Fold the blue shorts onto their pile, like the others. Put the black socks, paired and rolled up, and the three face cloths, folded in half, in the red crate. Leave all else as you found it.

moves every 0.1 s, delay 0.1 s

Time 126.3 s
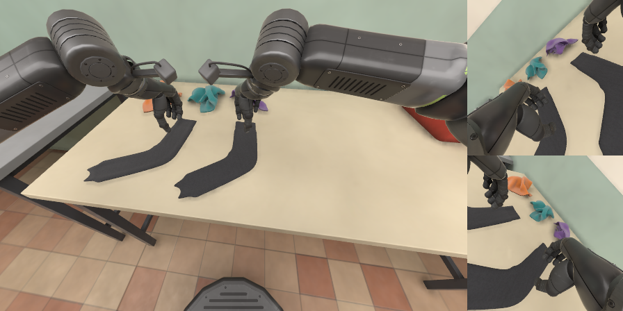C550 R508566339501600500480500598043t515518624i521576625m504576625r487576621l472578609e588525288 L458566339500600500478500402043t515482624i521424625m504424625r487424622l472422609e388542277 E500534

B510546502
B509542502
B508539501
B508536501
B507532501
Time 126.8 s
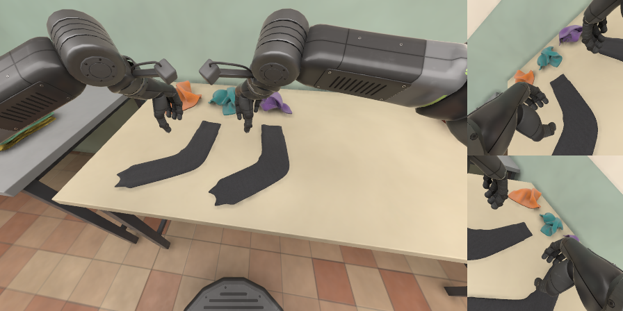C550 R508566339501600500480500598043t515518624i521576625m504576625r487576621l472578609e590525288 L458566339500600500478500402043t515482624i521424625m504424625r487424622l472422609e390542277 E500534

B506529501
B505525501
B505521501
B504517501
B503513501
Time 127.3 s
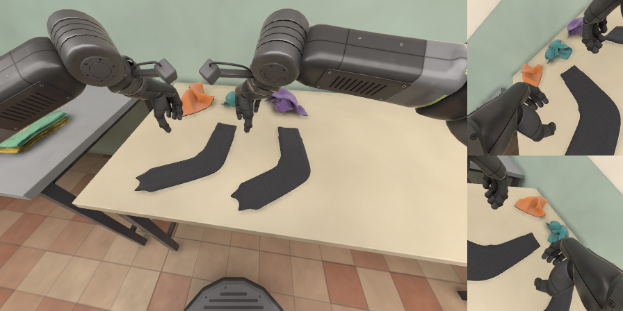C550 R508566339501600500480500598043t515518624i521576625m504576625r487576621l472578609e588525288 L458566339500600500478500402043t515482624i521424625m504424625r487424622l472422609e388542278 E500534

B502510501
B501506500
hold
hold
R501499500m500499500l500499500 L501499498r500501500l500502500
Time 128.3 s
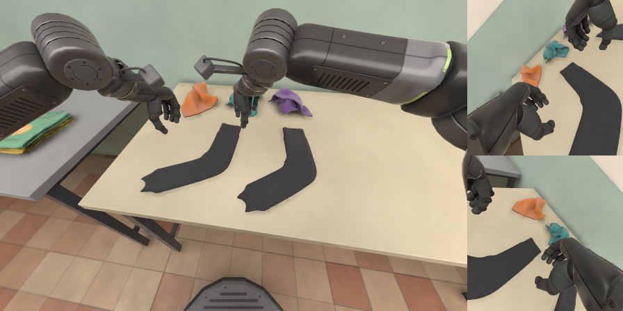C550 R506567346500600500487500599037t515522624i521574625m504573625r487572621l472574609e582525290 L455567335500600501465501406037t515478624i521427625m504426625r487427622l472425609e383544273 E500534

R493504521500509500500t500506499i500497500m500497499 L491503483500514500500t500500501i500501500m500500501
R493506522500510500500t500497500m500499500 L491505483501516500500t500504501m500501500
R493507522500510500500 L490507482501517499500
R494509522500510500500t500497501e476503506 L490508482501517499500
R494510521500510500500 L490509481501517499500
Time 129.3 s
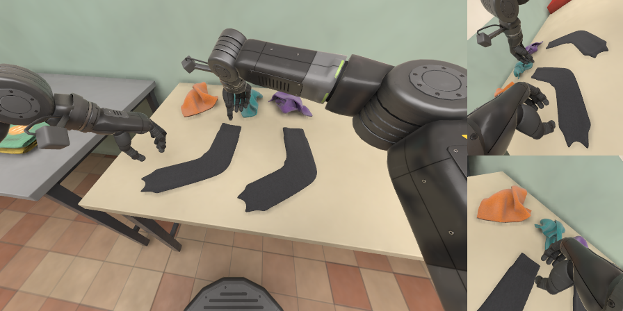C550 R499577367500600498522502597034t515522625i521571625m504571625r487572621l472574609e559531297 L445577318504600503418505443035t515478624i521428625m504428625r487427622l472425609e369553252 E500534

R498517511 L493516485500515500500
R498518509 L494518486501514500500
R498518507500501500500 L494518488501513499500
R499516505 L495518489500511499500
R499514504 L496515491500509500500
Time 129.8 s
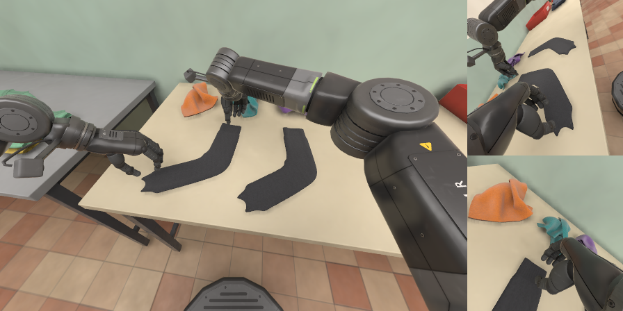C550 R498587372500600498524502597033t515522625i521571625m504571625r487572621l472574609e554537298 L441587311506600503407507464035t515478625i521428625m504428625r487427622l472425609e367555245 E500534

L499509494500505500500
R501502500
hold
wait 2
R500502499 L501502499
R500508499 L500508499
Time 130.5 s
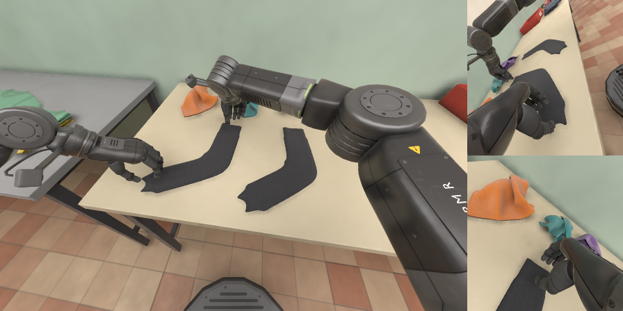C550 R498589373500600498524502597033t515522625i521571625m504571625r487572621l472574609e554539299 L441589310506600503405507468035t515478624i521428625m504428625r487427622l472425609e366556244 E500534

R500512500500499500500 L500512498
R499513500 L500513499500501500500
R500511500 L501510499
R500507499 L501507499
R501503499 L501503499
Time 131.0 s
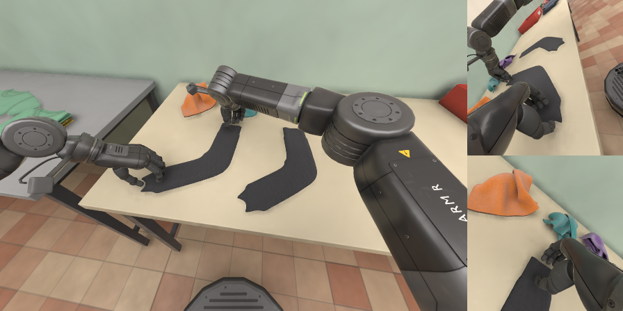C550 R497596373500600498523502597034t515522625i521571625m504571625r487572621l472574609e553542299 L441595310507600502405507469035t515478624i521428625m504428625r487427622l472425609e366557244 E500534

R501503499
L501503499499500500500t500501500
L501502499
R501503499
Rm500501500
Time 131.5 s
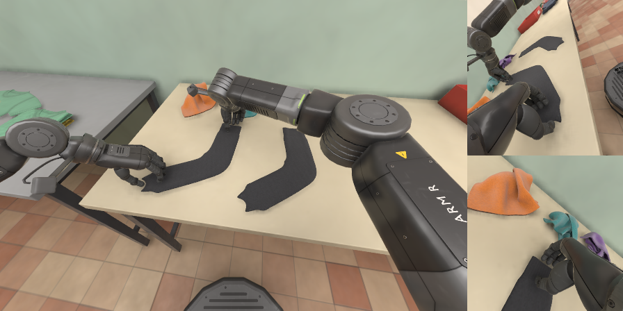C549 R497596374499600498523502597034t515522624i521571625m504571625r487572621l472574609e553543300 L440595310506600502405506469036t515478624i521428625m504428625r487427622l472425609e366557245 E500534

hold
Lt500502500
hold
Ri500500501
Lt501502501
Rt500503500i500498500m500498500r500498500l500497500 Lt501500501i500502500m500502500r500503500l500504500
R501503498t500505500i500494500m500495500r500495500l500495500 L501501500t500497500i500504500m500504500r500505500l500506500
R500502497l500495500 L502501500t500496500m500504500r500505500
R500502497t500506500i500494500m500495500r500495500l500495500 L504502500t500495500i500504500m500504500r500505500l500505500
R501502497t500505500i500494500m500495500r500495500l500495500 L504501500i500504500m500504500r500505500l500505500
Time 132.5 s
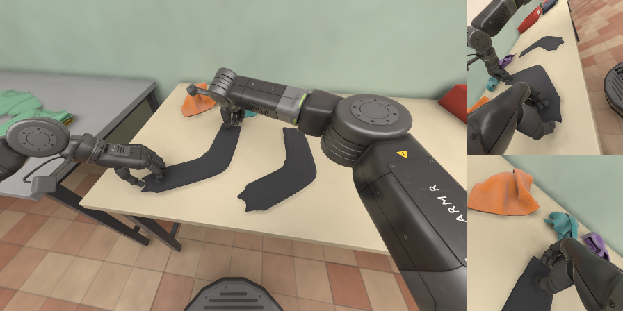C549 R497596373499600498523502597026t514525625i521566626m504567625r487568621l472569609e553543300 L441595310506600502405506469032t515478624i521432625m504432625r487432622l472431609e367558245 E500534

R501502497t501505500i500494500m500495500l500495500 L504501500t500495500i500504500m500504500r500505500l500505500
R501502497t501506500i500494500m500495500r500495500l500495500 L504501500t500494500i500504500m500504500r500505500l500505500
R501502497t501506500i500494500m500495500r500495500l501495500 L504501500i500504500m500504500r500505500l500505500
R501502497t501506500i500494500m500495500l501495500 L504501500t500494500i500504500m500504500r500505500l500505500
R501502497t500507500i500493500m500495500r500495500l500495500 L505501501t500494500i500505500m500505500r500506500l501505500
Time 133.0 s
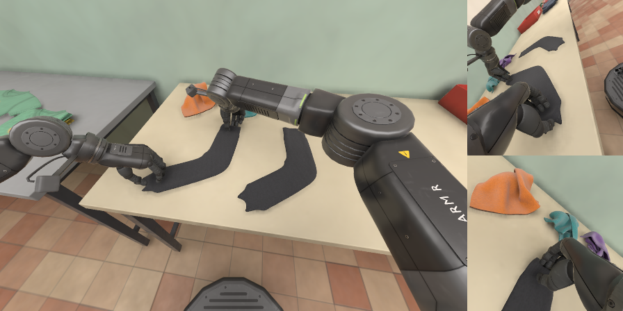C549 R496596372499600498523502597013t515531625i521558626m504560625r487560621l472561609e554542300 L442595311506600502405506469021t515473625i521438625m504438625r487439622l472438609e367558246 E500534

R501502497t500507499i500493499m500495500r500495500l500495500 Lt500493500i500505500m500505500r500506500l501505500
R501502497t500507500i500493499m500495500r500495500l500495500 L504501500t500493499i500505500m500505500r500506500l500505500
R501502497t500507499i500494498m500495500r500495500l500495500 L504501500t500493499i500505500m500505500r500506500l500504500
Rt500502500m500494500r500495500l500495500 Lt500493499i500505500m500505500r500506500l500505500
Rm500494499r500495500l500495500 Li500505500m500505500r500506500l500505500
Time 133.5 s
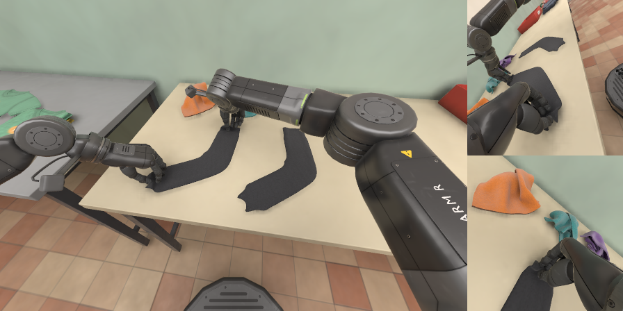C549 R496595371499600498523502597000t515536625i522551626m504552626r487553622l472553609e555542299 L444595311506600502405507469004t515464624i521446625m504446625r487449622l472446609e367558247 E500534

Rt501505499i499498500m500498499r500494500l500496500 L501501499t500496500i500505500m500505500l500505500
Rt502518494i499492497m500497497 Lt501496500i500506499m500505500
R501502498t503530488i498486494m501494496 L500502499t501495500m500505500
Rt505537482i498480491m501491495 Lt501494500
Lt502486495i499509496m500504498
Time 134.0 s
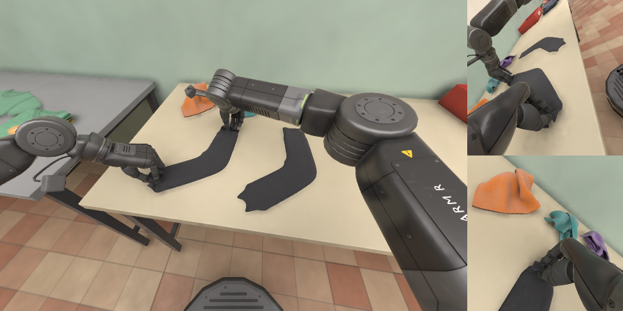C549 R496596371499600498523502597000t514538625i521552626m504551625r487547622l472549609e554542300 L444595311507600502405507469000t514462625i521449626m504451626r487453622l472451609e367558247 E500534

Rm501490495 Lt503473489i498517493m501507496
Rt505536482i498479490 Lt505464481i498522489m501511494
hold
hold
hold
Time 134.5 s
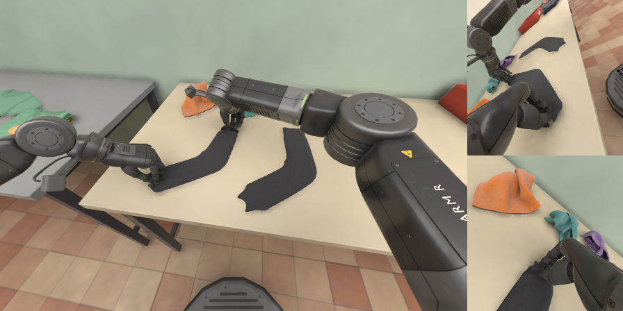C549 R496596371500600498523502597000t514539625i523551626m505552626r487547622l472549609e555542300 L444595311507600502405507469000t514460625i521449626m505451625r487453622l472451609e367558247 E500534

hold
R502494499 L501494499
R502487499 L501486499
R502480499t505535482 L502479499
R503478498501500500500 L503476498
R504476498 L505474498
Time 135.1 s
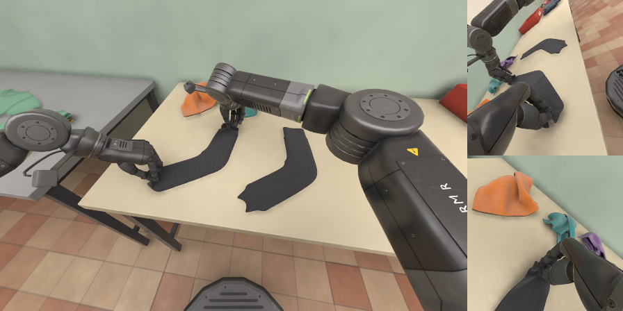C550 R497589370500600498523502597000t514540625i523551626m505552626r487547622l472549609e555539299 L444588311507600502405507469000t514460624i521449626m505451626r487453622l472451609e368557248 E500534

R505475498 L506473499
R506474498 L508471499500499500500
R508473498 L510469498
R511470497e505485497 L514466496
R515468497e507482496 L519467496
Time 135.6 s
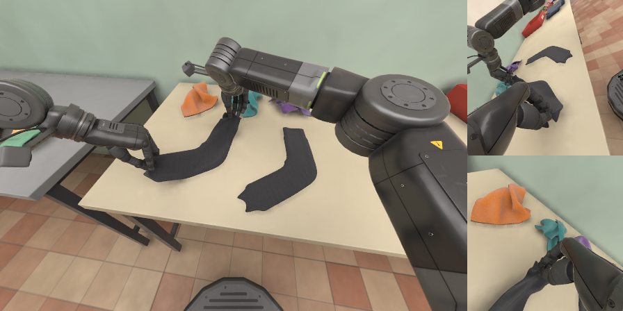C550 R499577370500600499523501597000t514540625i523551626m505552626r487547622l472549609e558532297 L447575310507600502405507468000t514460624i521449626m505451626r487453622l472451609e370554253 E500534

R519469496 L523471495
R522473496 L526477495
R525480496 L530484494500499501500e512490521
R526485496500498500500 L533489493500497500500
R531489495500497500500 L537492492500497500500
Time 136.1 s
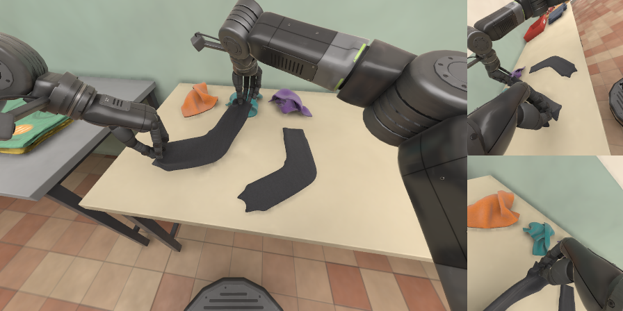C549 R509564368500600499523501597000t514540625i523551626m505552626r487547622l472549609e568527295 L460563308506600502406506467000t514460624i521449626m505451626r487453622l472451609e376549264 E500534

R534491495500497500500 L540493491500497500500
R537493495499497500500e531499492 L542494491500497500500
R539494495499497500500e533498489 L543495490501497500500
R540495494500497500500 L543496490501497500500
R538496493500497500500 L541497489500497499500
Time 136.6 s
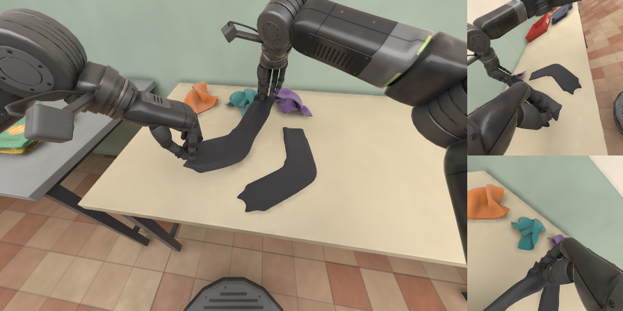C550 R528560366500600498518502598000t514540625i523551626m505552626r487547622l472549609e585526290 L481560303506600502408506462000t514460624i521449626m505451626r487453622l472451609e388544278 E500534

R536498493500497500500 L538498489500498499500e525488520
R533499493m500489494 L536499489500498500500
R532499493500498500500 L536500489
R531500493 L534501490500498500500
R530500494500498500500 L532500491
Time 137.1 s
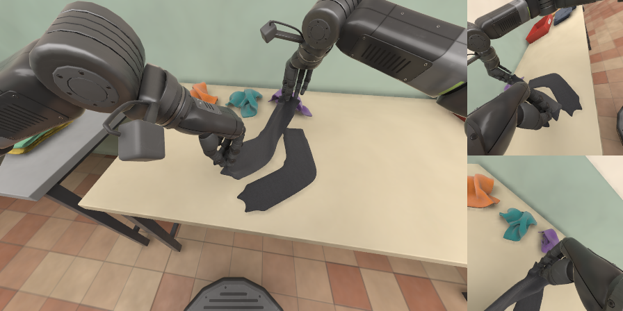C550 R545560363500600499513501599000t514540624i523551626m503552626r487547622l472549609e599528283 L500560298506600502409506459000t514460624i521449626m505451626r487453622l472451609e402538288 E500534

R528500494 L530500490
R526500494500498500500e518502487 L529501490501499499500
R524501494 L526501491501498499500
R522501494500499500500 L524501492
R520502494 L522502492500499500500
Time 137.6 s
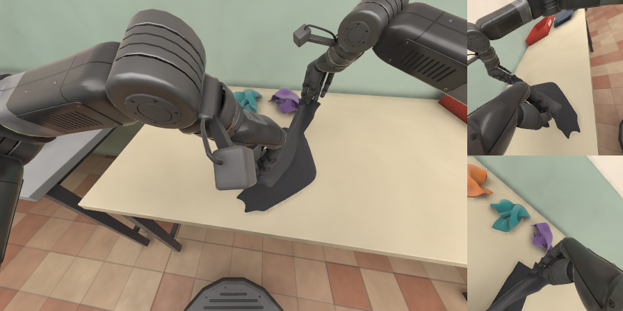C549 R559561360500600499511501599000t513540624i523551626m503552626r487547622l472549609e608531277 L515561294506600503410507456000t514460624i521449626m505451626r487453622l472451609e416534294 E500534

R518501495500499500500 L519502493500499500500
R515501495 L516502494
R508500496 L509500496
R502499498
L499499499
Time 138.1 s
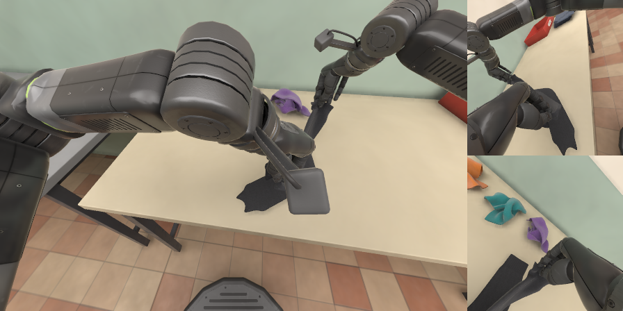C549 R567562358499600499509501600000t513540624i523551626m503552626r487547622l472549609e612532273 L523563291506600503411506455000t514460624i521449626m505451626r487453622l472451609e423533296 E500534

hold
hold
R500499499
hold
R498499499 L497499499
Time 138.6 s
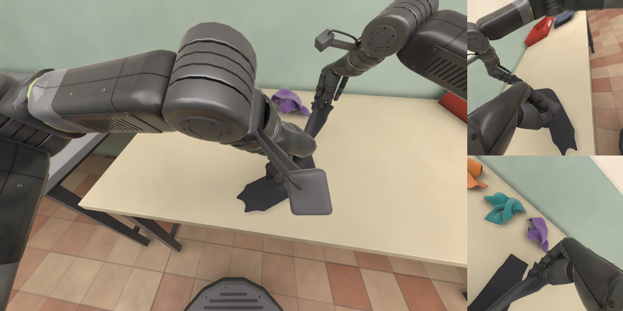C549 R567562358500600499510501600000t513540624i523551626m503552626r487547622l472549609e612532273 L523563291506600503411507455000t514460624i521449626m505451626r487453622l472451609e423533296 E500534

hold
hold
hold
hold
hold
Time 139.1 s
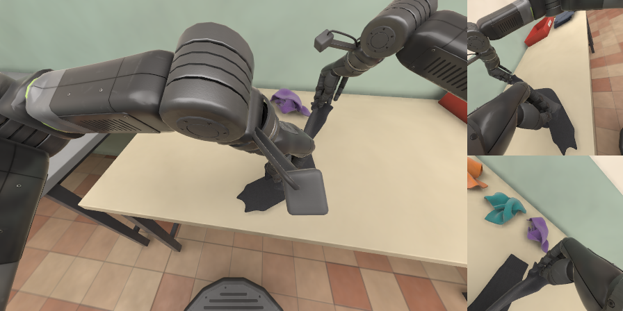C549 R566562358500600499510501600000t513540624i523551626m503552626r487547622l472549609e612532273 L523563291506600503411507455000t514460624i521449626m505451626r487453622l472451609e423533296 E500534

hold
hold
hold
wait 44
R503498497 L503498496
R507497494500499500500 L506498493500499500500
